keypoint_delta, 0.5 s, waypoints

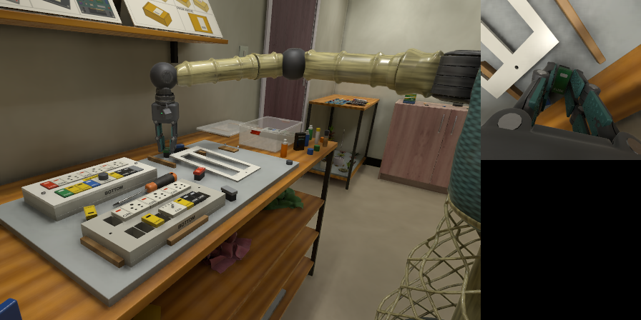R -238 301 953, 1 100 1, -100 1 -1, 26. Base. Camera 1138, 2 34 94, 100 -5 0

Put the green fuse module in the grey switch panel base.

R500497500483500499516500499 B500500500
